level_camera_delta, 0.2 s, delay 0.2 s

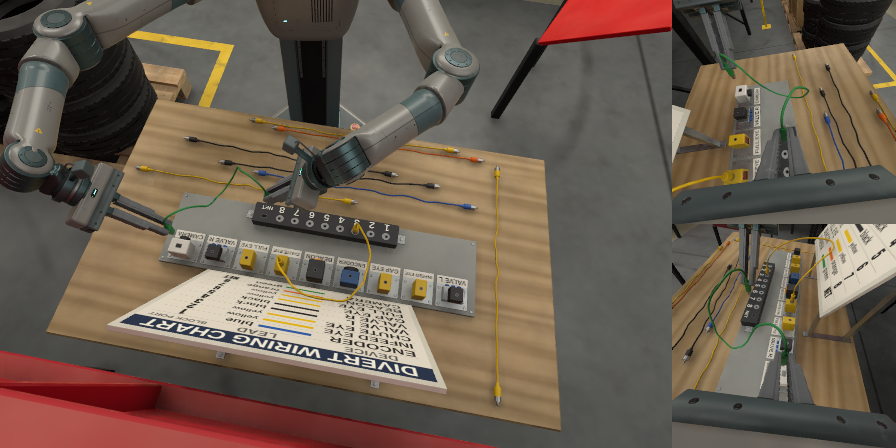R -363 760 323, 65 75 -11, -17 1 -99, 11. L -132 768 407, -63 76 12, 18 -1 98, 11. Base. Camera 1773, 2 92 40, 100 -2 0

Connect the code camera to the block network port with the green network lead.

R488537492498500492489 L475543497501499509489 B500500500
